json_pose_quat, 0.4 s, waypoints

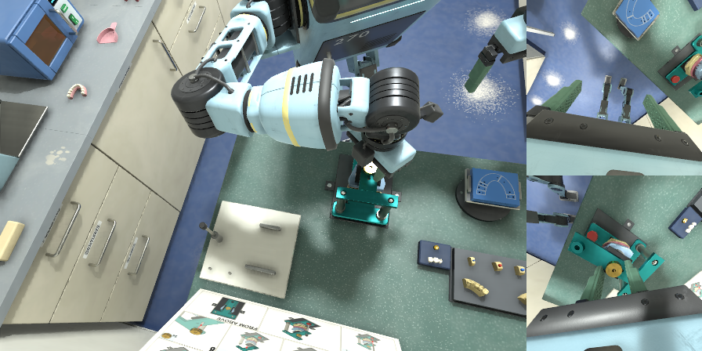R 491 -155 140, 0 1 -100, 95 33 1, 37. L 420 112 214, 0 0 -100, 0 -100 0, 110. Base. Camera 725 -340 733, -43 -4 -90, 24 96 -15
{"right": {"position": [0.491, -0.155, 0.140], "rotation": [0.002, -0.580, -0.814, -0.006], "gripper": 0.037}, "left": {"position": [0.420, 0.112, 0.214], "rotation": [0.000, 1.000, 0.001, 0.000], "gripper": 0.110}, "base": [0.000, 0.000, 0.000]}

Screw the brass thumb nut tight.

{"right": {"position": [0.490, -0.155, 0.140], "rotation": [-0.002, -0.158, -0.987, -0.006]}}
